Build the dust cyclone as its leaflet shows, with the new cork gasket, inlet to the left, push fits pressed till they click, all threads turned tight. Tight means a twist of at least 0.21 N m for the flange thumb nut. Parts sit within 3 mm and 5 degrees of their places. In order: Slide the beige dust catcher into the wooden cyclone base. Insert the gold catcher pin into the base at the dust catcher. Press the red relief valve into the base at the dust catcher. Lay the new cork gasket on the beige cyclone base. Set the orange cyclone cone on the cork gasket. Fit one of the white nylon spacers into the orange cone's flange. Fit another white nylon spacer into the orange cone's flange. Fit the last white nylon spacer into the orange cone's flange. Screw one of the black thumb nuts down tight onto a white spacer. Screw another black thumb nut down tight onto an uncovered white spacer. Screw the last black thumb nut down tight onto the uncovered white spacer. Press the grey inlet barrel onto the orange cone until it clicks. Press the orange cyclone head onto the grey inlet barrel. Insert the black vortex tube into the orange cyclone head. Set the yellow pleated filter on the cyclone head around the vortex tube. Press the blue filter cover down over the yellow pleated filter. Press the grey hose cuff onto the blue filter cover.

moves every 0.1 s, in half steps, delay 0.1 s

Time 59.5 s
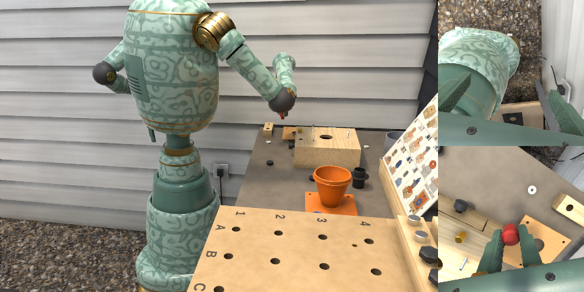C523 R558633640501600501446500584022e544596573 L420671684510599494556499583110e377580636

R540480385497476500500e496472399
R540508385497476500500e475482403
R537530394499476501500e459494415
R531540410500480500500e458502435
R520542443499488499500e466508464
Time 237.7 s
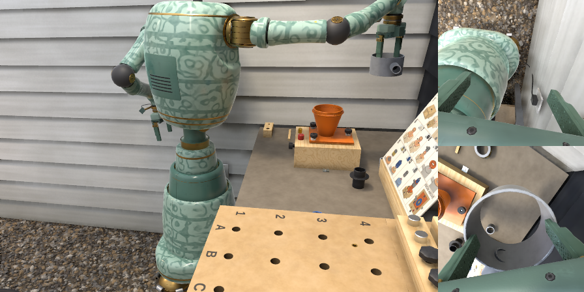C523 R654574628501600500586499551094e592539598 L421672698512599498533498594110e394581639

R499456501e496454507 L499460499e499468496
R500458500e496456507 L497460500e499468496
R500458500e497456508 L499458501e497468497
R500460500e497456508 L500458500e497468497
R500462500500500500500e496458507 L500462500e499468499
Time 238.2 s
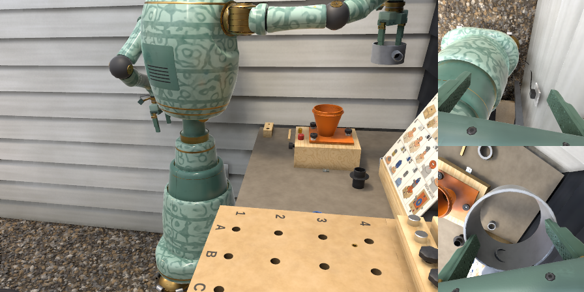C523 R654564628501600500586499552094e591529599 L421662698512599498533498594110e393574638

R499458501e497456508 L500460500e500466497
R499456501e497454508 L500458500e499464499
R500464500e496456507 L499464499e499466499
R500474500e496462504 L499472499499500501500e499472501
R500480500e498476504 L499480499e499480501
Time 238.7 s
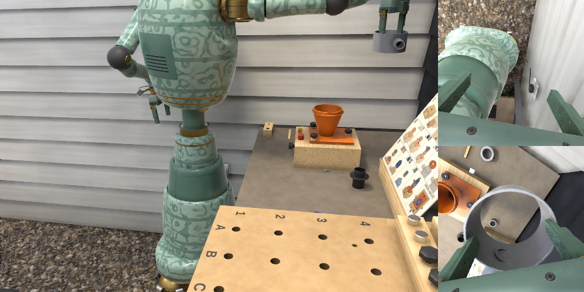C523 R655554628500600500586499552094e590518601 L421651698512599498533498594110e393565637

R499490501499500501500e498490504 L500490500e500490500
Le501498499
R500496500
hold
hold
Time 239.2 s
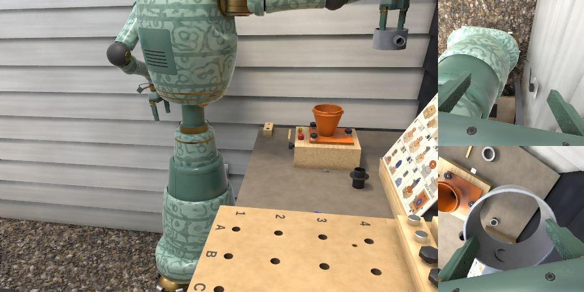C523 R655552629500600500586500552094e590515602 L421649698511599497533499594110e393562638

hold
hold
Le487498504
Le473496512
hold
hold
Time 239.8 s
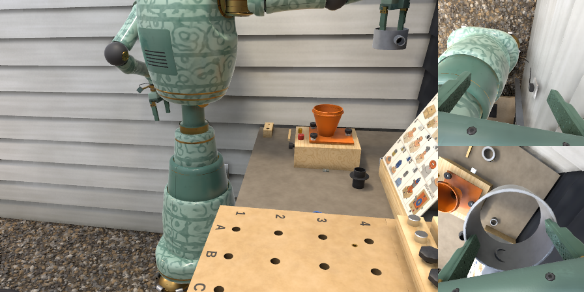C523 R655552629500600500586500552094e590515602 L421649698511599497533499594110e390562639

hold
hold
hold
B499499498
B498498496
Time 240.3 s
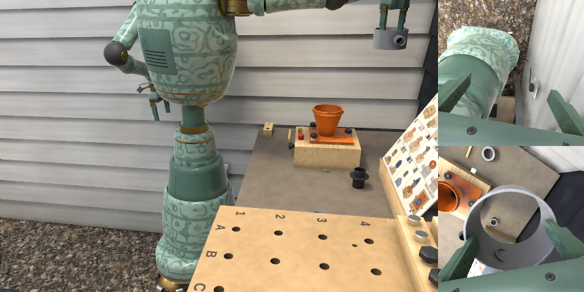C523 R655552628500600500586500551094e590515602 L421649698511599497533499594110e390562639

B497497494
B496497492
B495496490
B494495489
B493494488
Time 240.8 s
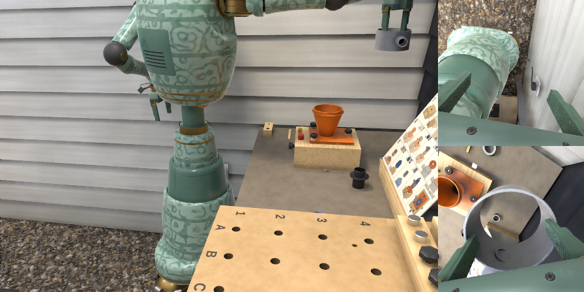C523 R654551619500600500587500549094e588515595 L422649696511599497536499593110e389562638

B493494487
B492494486
B492494485
B492493485
B492493484
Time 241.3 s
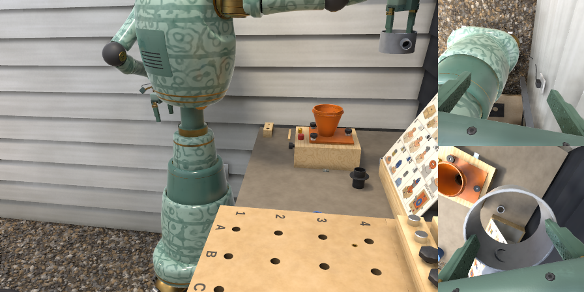C523 R652551605500600500590500544094e586515585 L424649693511599496540499591110e389562637

B492493484
B492493485
B492494486
B493495487
B494495488
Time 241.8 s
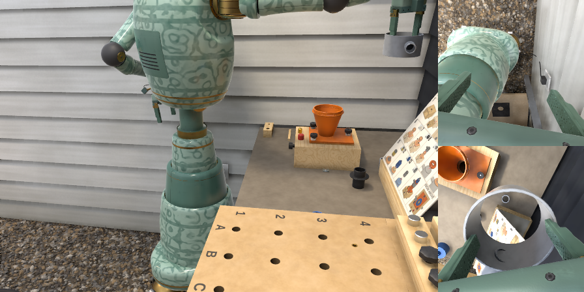C523 R649551588500600500592500539094e581514571 L427649689511599496546499589110e388562636

B494495490
B495496491
B496497493
B498497495
B499498497
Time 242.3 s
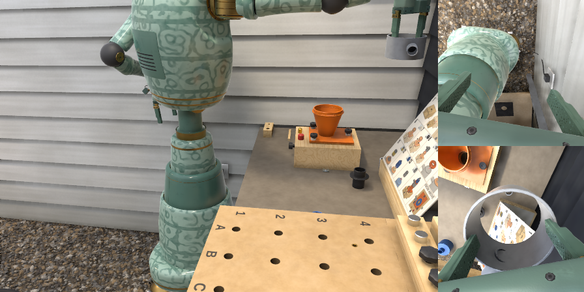C523 R647551579500600500593500536094e579514565 L428649687511599495548499587110e388562635

B499499497
B495496491
B489491480
B485488473
B487489475
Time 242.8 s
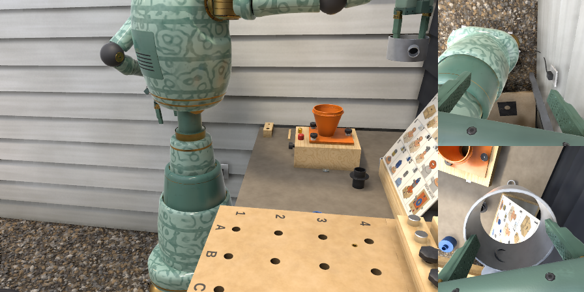C523 R643551564500600500595500531094e574514553 L430649683510599495553499585110e387562633

B493494486
hold
hold
L499500501
hold
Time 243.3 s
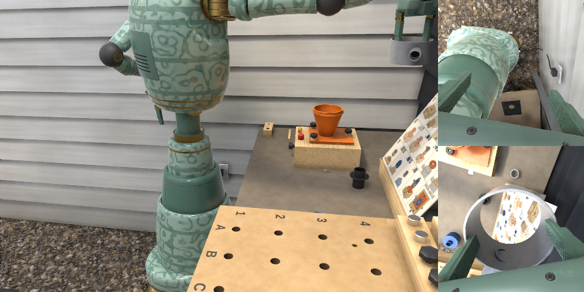C523 R641551559500600500596500529094e572515548 L431649682510599494555499583110e387562633

hold
hold
hold
hold
hold
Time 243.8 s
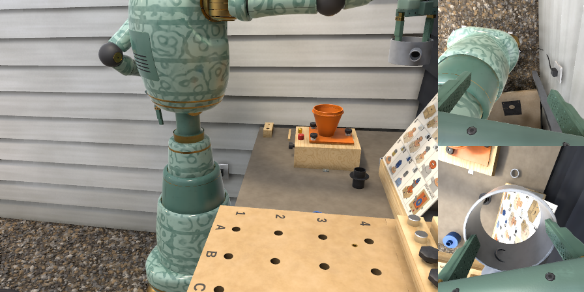C523 R641551558500600500596500529094e572514548 L431649682510599494555499583110e386562633

hold
hold
hold
hold
R493506507500486500500
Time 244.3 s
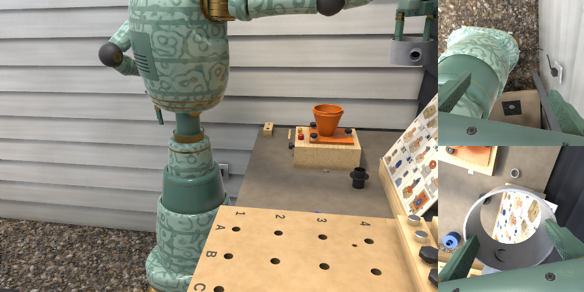C523 R641551558500600500596500529094e572514548 L431649682510599494555499583110e386562633

R484512515500470500500
R477520525500452500500
R469526532500438500500
R462532538500426500500
R459536544500418500500
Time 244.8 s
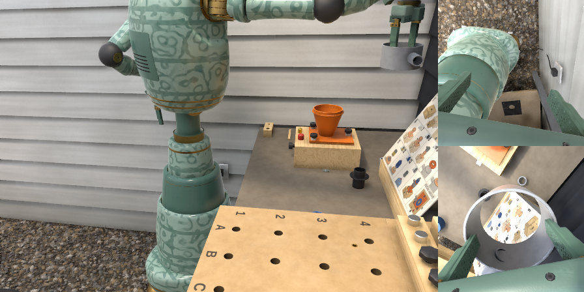C523 R635557564500600499577500564094e570519543 L431649682510599494555499583110e386562633

R458538545500414500500
R458538545500412500500
R459538544500414500500
R459538544500414500500
R458538545500414500500
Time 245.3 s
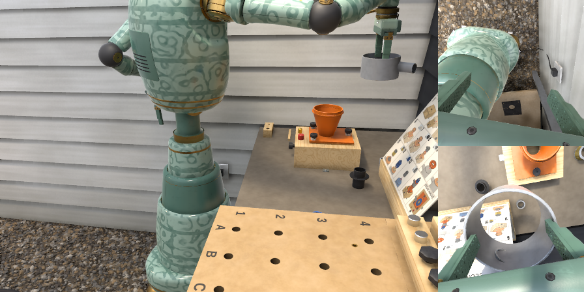C523 R625567576501600499507501600094e566526537 L431649682510599494555499583110e386562633

R458538545500416500500
R458538545501414501500
R459538544501414501500
R459538544500414500500
R459538544500414500500
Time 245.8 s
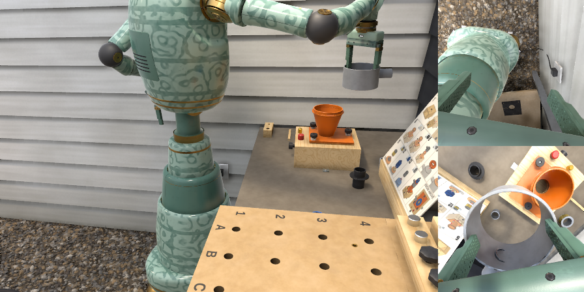C523 R614578588500600500433500574094e564532536 L431649682510599494555499583110e386562633

R458538545500414500500
R459538544501414499500e495540515
R459536544501416499500
R459536544499416499500
R462534541499420499500
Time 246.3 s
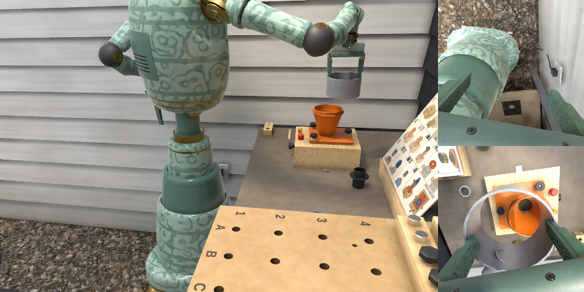C523 R603588600500600500400500503094e563542540 L431649682510599494555499583110e386562633

R465532539500428500500
R471528530500438500500
R478524523501452499500
R487526512500472500500
R493530507500490500500
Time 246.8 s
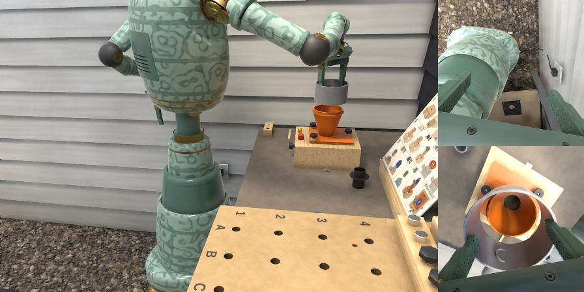C523 R595597608500600500415500448094e562550545 L431649682510599494555499583110e386562633

R497524503
R499514501e493514504
R500504500500500500500
hold
hold
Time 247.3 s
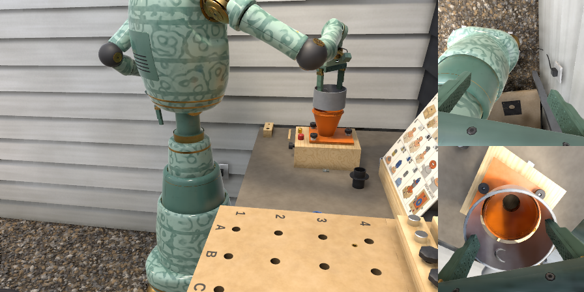C523 R595601609500600500416500446094e561553546 L431649682510599494555499583110e386562633

hold
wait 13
R496500498503500497500
R492502497506500497500
R492504494507500496500
R496504493507500496500
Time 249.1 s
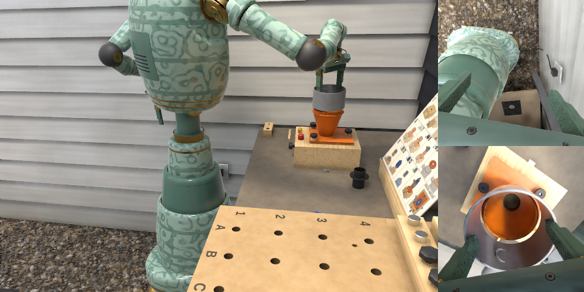C523 R594602608502600503416503446094e559554543 L431649682510599494555499583110e386562633

R499506496
R500508500
R501506504
R503502509
R503502509496500501500
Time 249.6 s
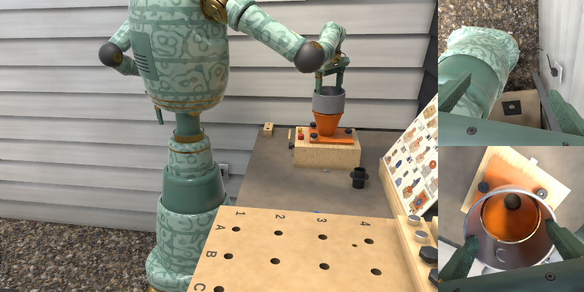C523 R594604608503600505416505446094e558555542 L431649682510599494555499583110e386562633

R503504506493500504500
R503504506493500504500
R503502503493500504500
R501502501
R500502500
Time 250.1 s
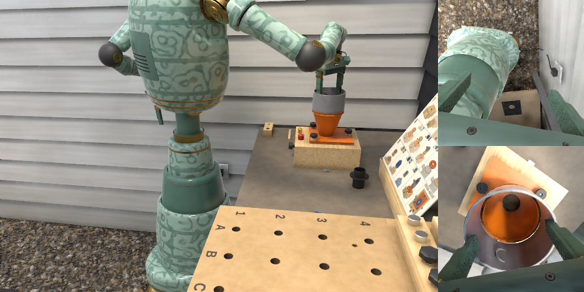C523 R595604610499600499416499446094e560555548 L431649682510599494555499583110e386562633

R499502499500500500500
hold
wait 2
R499508499
R497514500
R497518500
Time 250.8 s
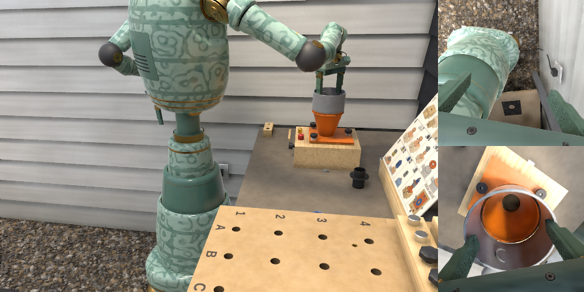C523 R595605610500600499416499446094e560555547 L431649682510599494555499583110e386562633

R497522500
R497526500
R497530500
hold
hold
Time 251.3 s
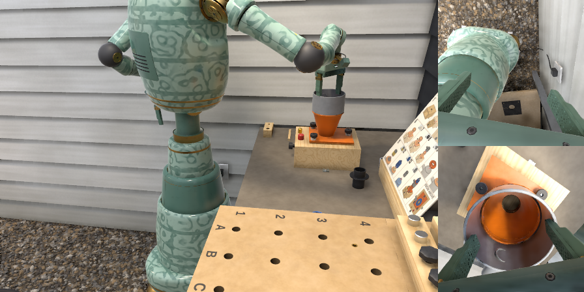C523 R594606610500600499416499446094e560556548 L430649682510599494555499583110e386562633

hold
hold
R499514499500500500500
R499504499
R499502499
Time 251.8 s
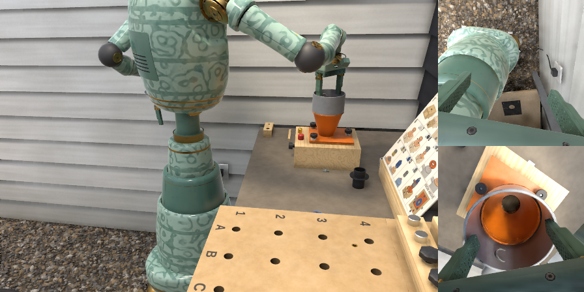C523 R594606610500600498416499446094e560556548 L431649682510599494555499583110e386562633

R499500499500500500490
R499500499500500500490
R499500499500500500494
R500500500500500500496
R500500500
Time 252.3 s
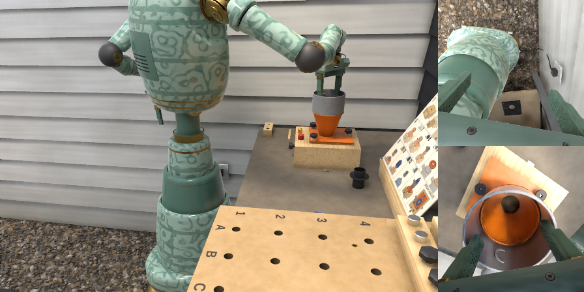C523 R594606610500600498416499446079e560556548 L431649682510599494555499583110e386562633

hold
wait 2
Re491516505
Re481538515
Re472552523
R500500500e468556530
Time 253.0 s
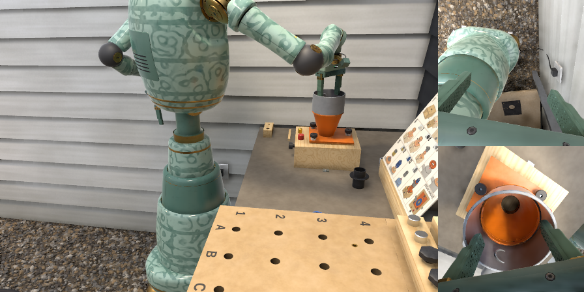C523 R594606610499600498416498446080e558559549 L431649682510599494555499583110e386562633

Re465554536
R500500500499500499500e465550541
Re465548544
R501502499e469540540
Re482522525
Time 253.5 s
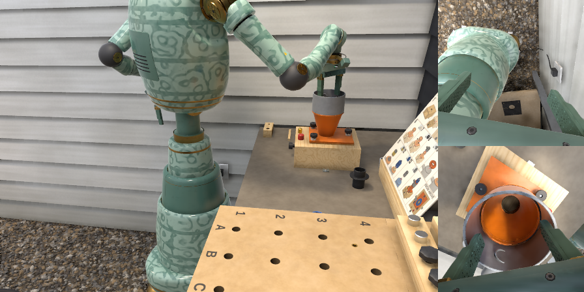C523 R594606610500600498416499446080e549573559 L431649682510599494555499583110e386562633

R500500500
hold
hold
hold
R499472499e525470471
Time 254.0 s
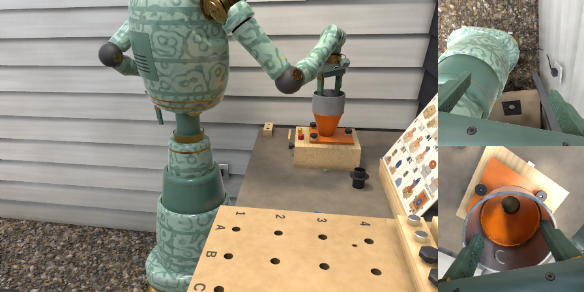C523 R594607610500600498416499446080e547576562 L431649682510599494555499583110e386562633

R492448488e544440439
R469460452500498500500e527434398
R445484418501496501500e494436368
R432498399501494501500e464446366
R432502396501494501500e441458382
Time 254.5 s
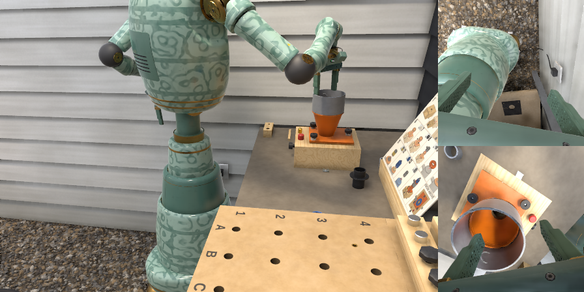C523 R587599598501600498417500445080e552563542 L431649682510599494555499583110e386562633

R432510399500494503500e424468393
R432516399500494503500e409478407
R434526400499494501500e389500426
R437536400499494501504e370520449
R438546402499494501500e357534473
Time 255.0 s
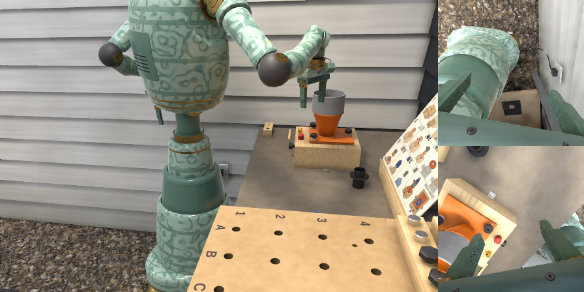C523 R569603572501600500420500440081e529557516 L431649682510599494555499583110e386562633

R439552403497494500500e350538493
R439556406497496500500e354534511
R439560406497496500505e361528524
R439562406497494500500e373518531
R441562408497494500500e387508535
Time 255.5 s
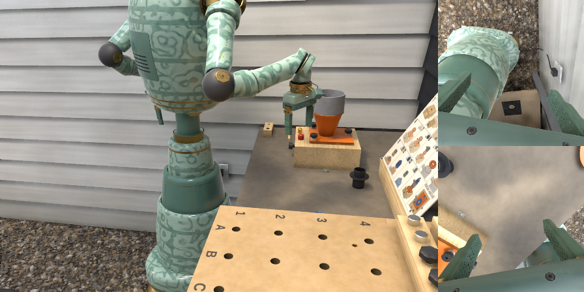C523 R553618548501600500423501436089e491566516 L431649682510599494555499583110e386562633

R440560410497494500500e406498534
R439560409497494500504e420494531
R438562408500494500500e433492528
R439560409500494500500e447490522
R439560409e460490519
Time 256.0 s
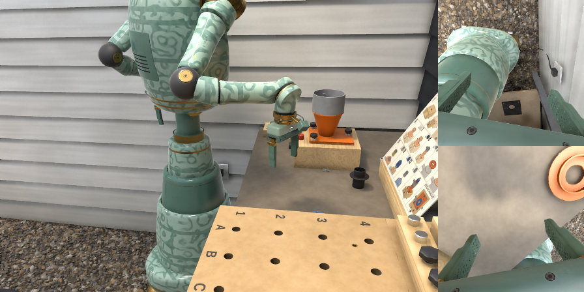C523 R535635522500600501428501431093e465566525 L431649682510599494555499583110e386562633

R440560410497496500505e470494515
R440560410499494499500e481496509
R442560412499494499500e491498505
R445556418499494499500e500502503
R453550429e508508500
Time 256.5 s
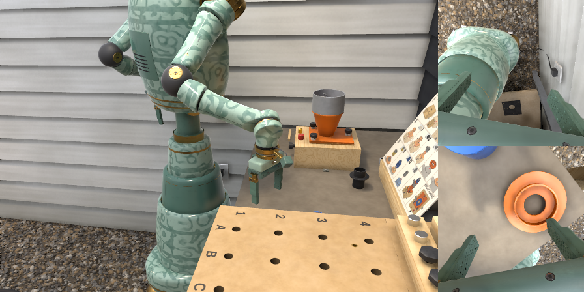C523 R520651499500600501432501427098e461565527 L431649682510599494555499583110e386562633

R469544455497498500500
R488538481
R496526496
R499514499500500500500
R500506500
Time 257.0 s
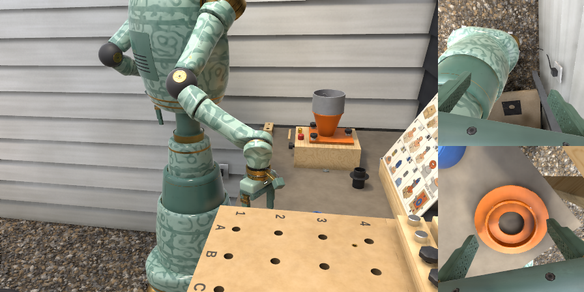C523 R516659492500600500432500426098e464567528 L431649682510599494555499583110e386562633

hold
hold
hold
R500512500
R499522499
R499524499499500501500
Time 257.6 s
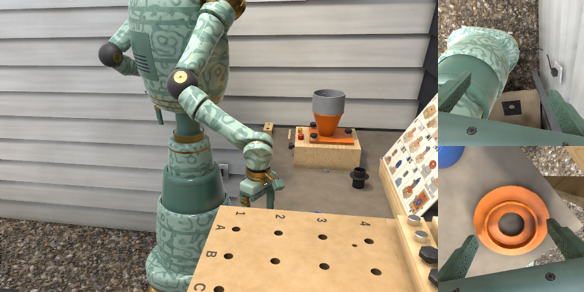C523 R516661492500600500432500426098e465568528 L431649682510599494555499583110e386562633

R500520500
R500512500
R500504500
hold
R500500500500500500460
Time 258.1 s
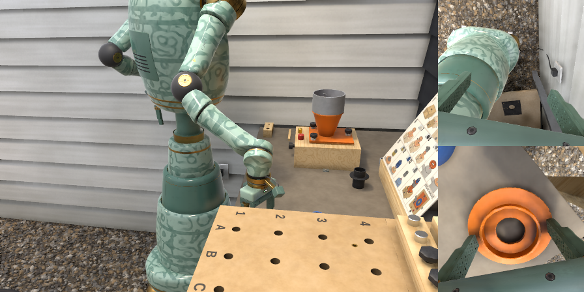C523 R516665492500600500432500426098e467570528 L431649682510599494555499583110e386562633

R500500500500500500460
R500500500500500500460
R500500500500500500490
R500500500500500500490
R500500500500500500490
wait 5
R505476509
R514450520e475484499
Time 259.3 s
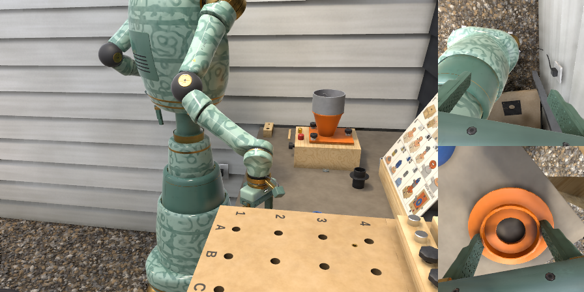C523 R516665492500600500432500426080e467570528 L431649682510599494555499583110e386562633

R530436546e473484503
R545434571e481490504
R554430584e489492500
R555430585e500496494
R557430587e512498489
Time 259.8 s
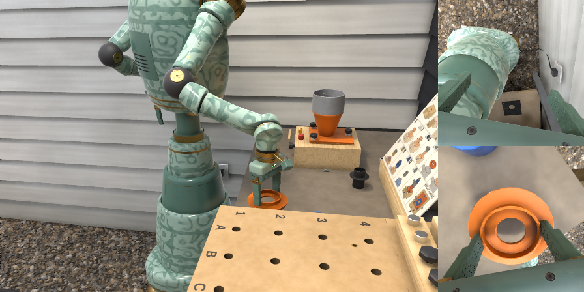C523 R525650506500600499432499426080e462567529 L431649682510599494555499583110e386562633

R555432585e523500484
R557430587e533504480
R557430587e546504476
R555432585501498501500e560504471
R557432587e575502466
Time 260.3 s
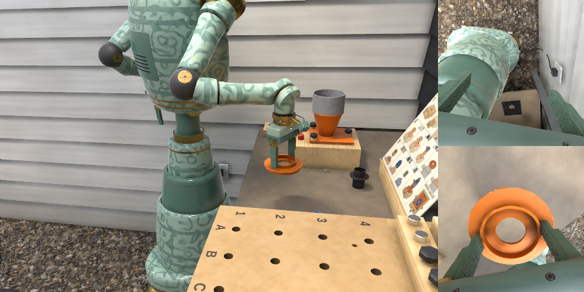C523 R540631528500600499432500427080e468567525 L431649682510599494555499583110e386562633

R557430587e590496462
R557430587e605488459
R557430587
R555430585
R555428588
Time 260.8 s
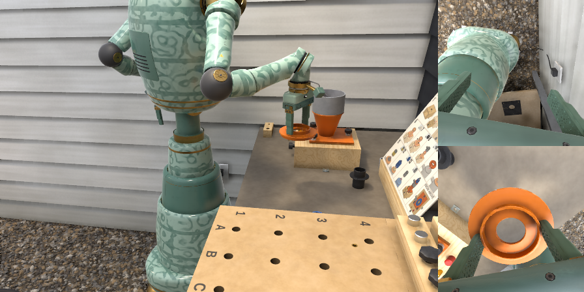C523 R556612553500600499432499426080e501562512 L431649682510599494555499583110e386562633

R557430589503498500500e649446492
R557430589e647438507
R554430587e641430521
R546438575e620422525
R539446562503500500500e593428528
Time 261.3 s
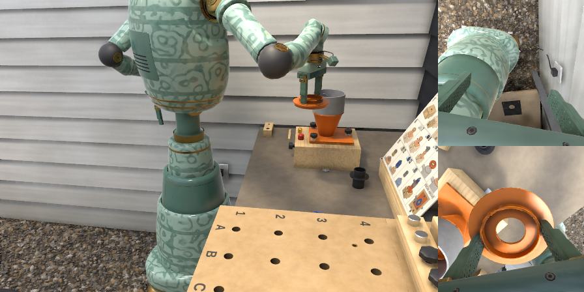C523 R569596574500600499433499426080e532549513 L431649682510599494555499583110e386562633

R538452555e568466537
R543462564e559516560
R550474577
R550498579
R547530574
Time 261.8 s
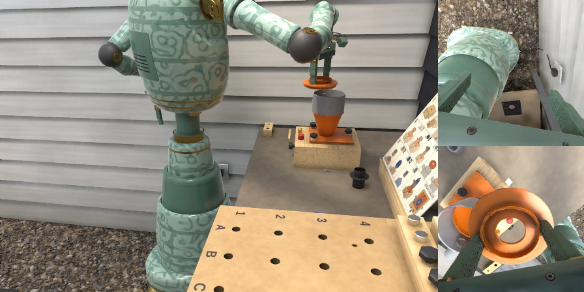C523 R581585591500600500432499426080e553544526 L431649682510599494555499583110e386562633

R534546553
R518544527e495546535
R507532507
R500522500
R500510500
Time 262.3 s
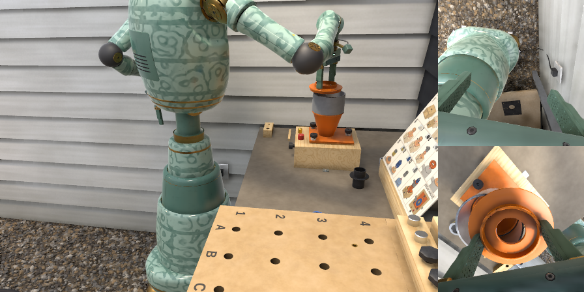C523 R589594602500600500432500426080e556555540 L431649682510599494555499583110e386562633

hold
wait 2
R499500499
R500500500
R503500503
R505500509
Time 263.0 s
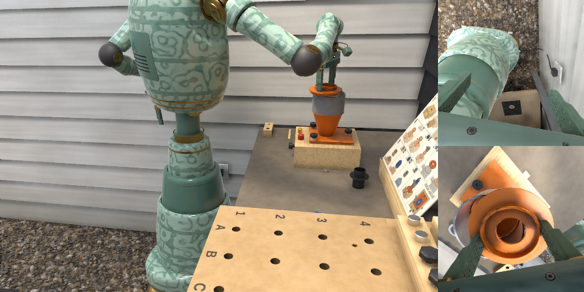C523 R589596602500600500432500426080e556557541 L431649682510599494555499583110e386562633

R507500510501500499500
R507500510
R505500509503500500500
R507500510
R507500510501500499500
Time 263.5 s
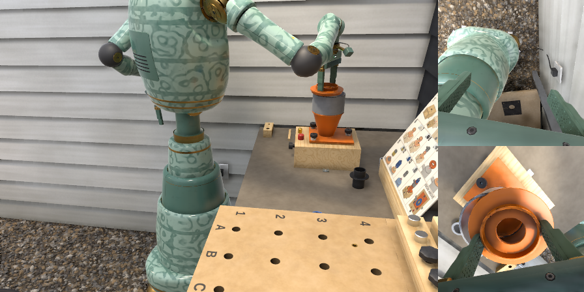C523 R591596605500600501432501426080e556557543 L431649682510599494555499583110e386562633

R507500510
R507500510501500499500
R507500510
R505500509
R505500509501500499500
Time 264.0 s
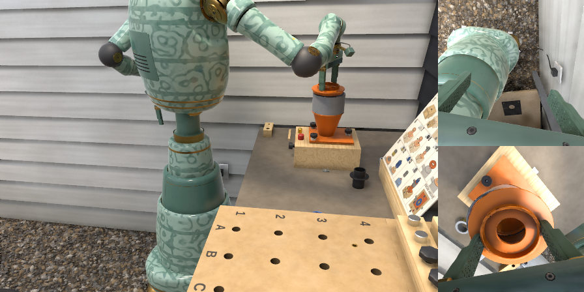C523 R593597608501600502432502426080e557559546 L431649682510599494555499583110e386562633

R507500510
R507500510
R507500510501500499500
R505502506504500499500
R503502503507500496500
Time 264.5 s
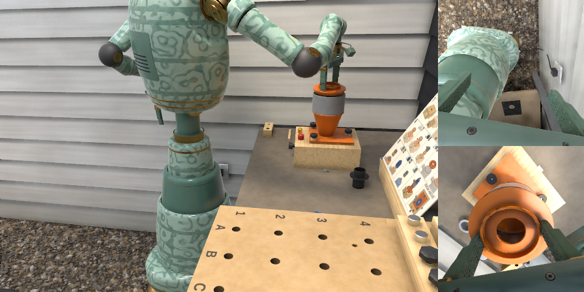C523 R595597610502600504432504426080e557560548 L431649682510599494555499583110e386562633

R500506500507500496500e484518498
R500508500
R497508497
R496504493
R496502493496500501500
